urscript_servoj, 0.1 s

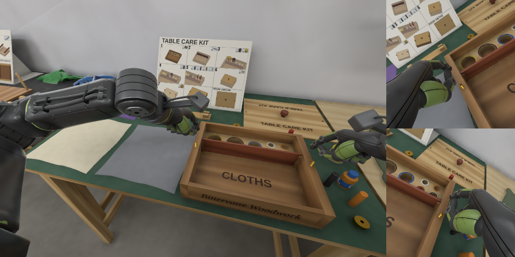R joints 93 71 -72 128 -105 80 -115, 427 -238 93, 0 16 -99, 100 -5 -1, 0, tips 32 78 94, 29 110 122, 5 40 64, -10 38 59, -22 38 54. L joints 93 48 -73 127 70 -87 77, 431 113 97, -1 -16 -99, -100 6 0, 0, tips 33 -78 95, 29 -110 121, 6 -40 64, -10 -38 59, -22 -38 54. Torso joints 233. Base. Camera 105 19 414, 76 18 -63, 22 -97 0
servoj([1.6210, 1.2320, -1.2634, 2.2407, -1.8280, 1.4042, -2.0130]) # right
rq_move(255) # right
set_thumb([0.032, 0.078, 0.094]) # right
set_index([0.029, 0.110, 0.122]) # right
set_middle([0.005, 0.040, 0.064]) # right
set_ring([-0.010, 0.038, 0.059]) # right
set_little([-0.022, 0.038, 0.054]) # right
servoj([1.6300, 0.8402, -1.2679, 2.2176, 1.2211, -1.5139, 1.3451]) # left
rq_move(255) # left
set_thumb([0.033, -0.078, 0.095]) # left
set_index([0.029, -0.110, 0.121]) # left
set_middle([0.006, -0.040, 0.064]) # left
set_ring([-0.010, -0.038, 0.059]) # left
set_little([-0.022, -0.038, 0.054]) # left
set_torso([0.233])
set_base([0.000, 0.000, 0.0000])

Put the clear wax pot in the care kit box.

servoj([1.6630, 1.1858, -1.2541, 2.2161, -1.8353, 1.5050, -1.9369]) # right
set_thumb([0.033, 0.079, 0.095]) # right
set_index([0.030, 0.110, 0.122]) # right
set_middle([0.005, 0.041, 0.064]) # right
servoj([1.6498, 0.8778, -1.2291, 2.1501, 1.2944, -1.4723, 1.1616]) # left
set_index([0.030, -0.110, 0.121]) # left
